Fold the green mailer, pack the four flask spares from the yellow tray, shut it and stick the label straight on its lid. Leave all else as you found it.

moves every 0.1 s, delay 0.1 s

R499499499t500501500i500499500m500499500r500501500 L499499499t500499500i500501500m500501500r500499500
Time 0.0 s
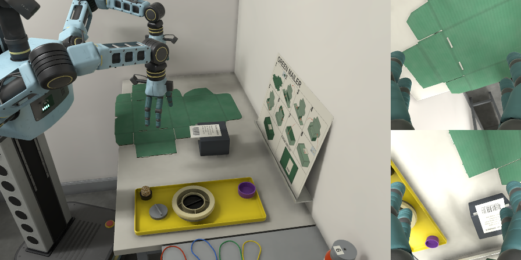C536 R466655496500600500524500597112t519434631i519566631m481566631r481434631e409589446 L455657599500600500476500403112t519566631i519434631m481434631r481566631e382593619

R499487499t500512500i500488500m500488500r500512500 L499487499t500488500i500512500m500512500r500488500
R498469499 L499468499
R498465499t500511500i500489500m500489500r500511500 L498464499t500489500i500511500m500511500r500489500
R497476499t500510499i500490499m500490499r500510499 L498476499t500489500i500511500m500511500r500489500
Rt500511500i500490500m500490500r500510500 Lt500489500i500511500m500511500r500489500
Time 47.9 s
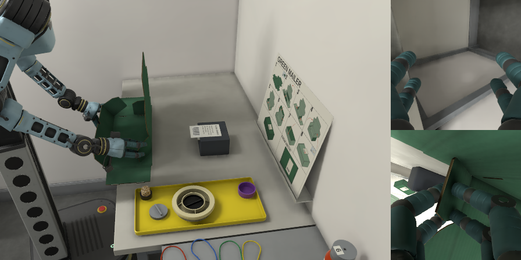C536 R446694495578543545440532574000t519489629i519502627m481499627r481487631e355614453 L397722586581558509442581493090t519553631i519447631m481447631r481553631e320623571

L501472494491500501500
L502471490486501502500
L504471487482501503500i500497500
L506473484479502504500
L507476482478502504500t500499500i500495499m500501500r500499500
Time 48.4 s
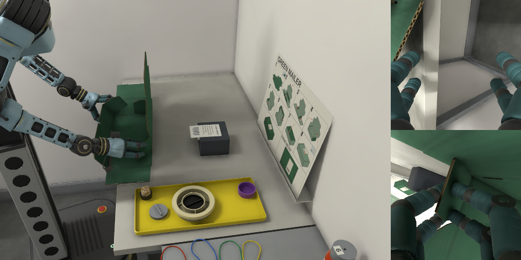C536 R446694495578543545440532574000t519489629i519502627m481497626r481485631e355614453 L398710582579562497439576478086t519553631i519451632m481447631r481553631e309616580

L508479481478503503500i500495499
Ri500468475m500473477r500542470 L509480482478503503500i500496499m500502500r500498500
L510479484478503503500t500497501i500502500m500506501r500494501
L512477485478503502500t500491501i500512500m500514501r500486501
L512477487478504502500t500483500i500524499m500525500r500475500
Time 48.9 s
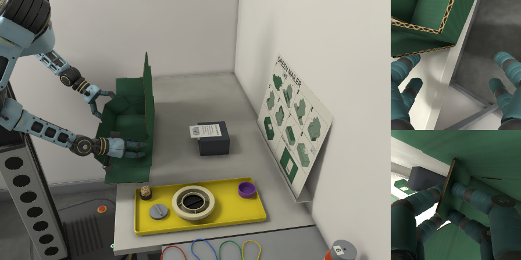C536 R446694495579543545441532574000t519489629i519502627m481497626r481485631e355614453 L401700574575561474435562456082t519551631i519453632m481450631r481550631e311610600

L512477488478504501500t500474498i500535494m500537495r500463495
L512477489482501498500t500503499i500490499m500494499r500507499
L513478489487496494500t500507500i500483500m500489500r500511500
L513481487493494493500t500514500i500472500m500479501r500521501
R501507498499501500500 L512486485497495494500t500503500i500486499m500495500r500505500
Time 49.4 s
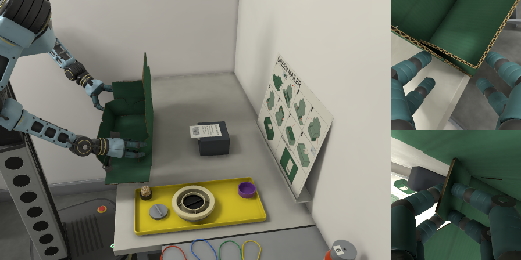C536 R446694495579542545441532574000t519489629i519502627m481497626r481485631e355614453 L406690568577549458436550441066t519543631i519461632m481462632r481538632e319605613

L511491483502497497500t500501499i500491498m500498499r500502499
L511495481505499499500t500494500i500511500m500511499r500489499
L509500483509502503500i500516500m500510499
L507504488513506508500i500517501
R502506499498500502500 L506508493516508511500t500497500i500515500m500505500r500495500
